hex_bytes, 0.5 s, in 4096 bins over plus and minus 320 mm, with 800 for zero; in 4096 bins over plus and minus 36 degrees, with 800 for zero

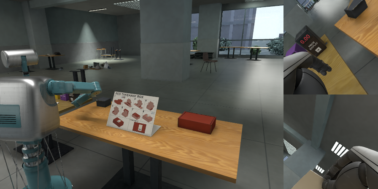R -560 519 1800, 26 37 89, 10 -93 36, 0, tips 16 43 123, 21 52 125, 5 51 125. L -977 535 1682, 0 100 0, -45 -1 -89, 96, tips 15 9 124, 21 -102 126, 4 -103 125. Base. Camera 1451, -1 29 96, 100 3 0

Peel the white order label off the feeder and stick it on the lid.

9D878469D7BDB226B1FFF7FE8087F87FE7F77F98007F77FB800800800800800800000800800800800800800800800800800800800
